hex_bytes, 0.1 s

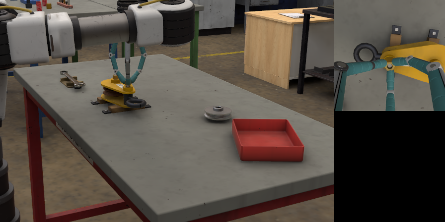R -111 419 1564, 0 100 0, -5 0 100, 11, tips 0 -12 198, 12 5 199, -9 8 199. Base. Camera 516, 0 31 95, 100 -1 0

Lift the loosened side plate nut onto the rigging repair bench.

8098017FE800800800EF4800800800800800800800800800800800800
